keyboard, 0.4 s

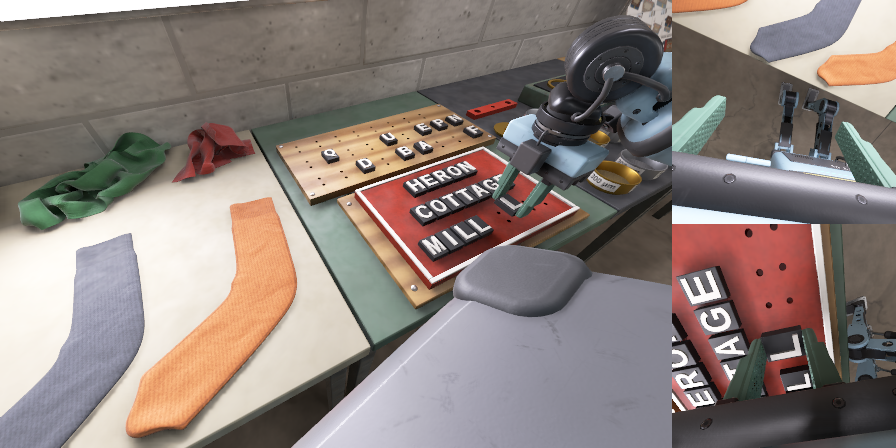R 292 306 327, 0 100 0, 45 0 -89, 37. L -303 37 -31, 0 100 0, 79 0 61, 110. Base. Head -38 48. Camera 1171, 0 74 67, 100 0 0

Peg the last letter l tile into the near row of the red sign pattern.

R> d2 f2 s1 x10
